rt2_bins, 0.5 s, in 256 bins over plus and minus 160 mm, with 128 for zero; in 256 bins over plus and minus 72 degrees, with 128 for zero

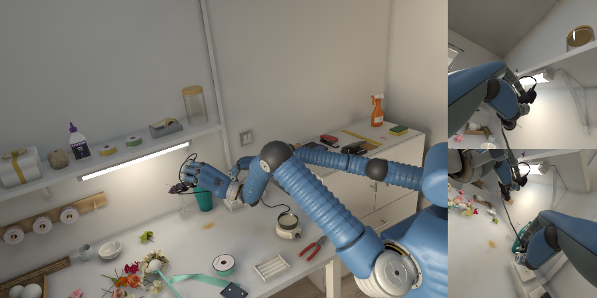R 893 306 163, 25 41 -88, 54 69 48, 28, tips 27 48 198, 37 100 199, 7 103 199, -22 97 194. L 879 547 362, 92 36 -14, 12 -60 -79, 25, tips 29 -50 197, 37 -104 200, 7 -96 200, -22 -89 192. Camera -441 898 1082, 84 -34 -43, -44 -89 -15

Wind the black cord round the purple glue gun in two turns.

0 157 105 132 123 116 123 233 128 128 128 128 128 128 128 128 128 128 128 128 138 93 78 153 167 119 239 128 128 128 128 128 128 128 128 128 128 128 128
